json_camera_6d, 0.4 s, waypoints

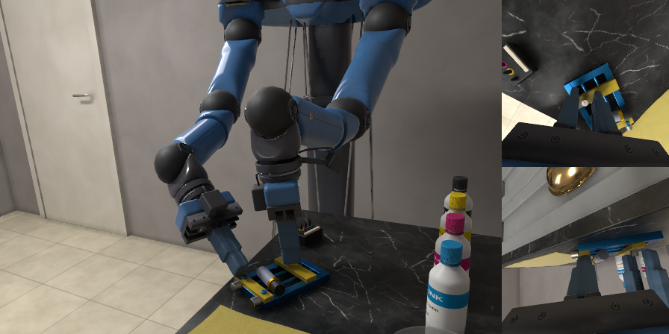R -19 148 614, 52 69 -50, 80 -20 56, 0. L 64 134 645, 15 96 23, -7 24 -97, 23. Camera 348, -6 -96 -28
{"right": {"position": [-0.019, 0.148, 0.614], "rotation": [-0.287, 0.694, 0.661, 0.805, -0.199, 0.559], "gripper": 0.000}, "left": {"position": [0.064, 0.134, 0.645], "rotation": [0.986, -0.134, -0.103, -0.069, 0.238, -0.969], "gripper": 0.023}}

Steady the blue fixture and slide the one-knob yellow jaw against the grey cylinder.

{"right": {"position": [-0.018, 0.160, 0.619], "rotation": [-0.294, 0.675, 0.677, 0.803, -0.209, 0.558], "gripper": 0.000}, "left": {"position": [0.064, 0.136, 0.643], "rotation": [0.985, -0.135, -0.104, -0.069, 0.243, -0.968], "gripper": 0.000}}
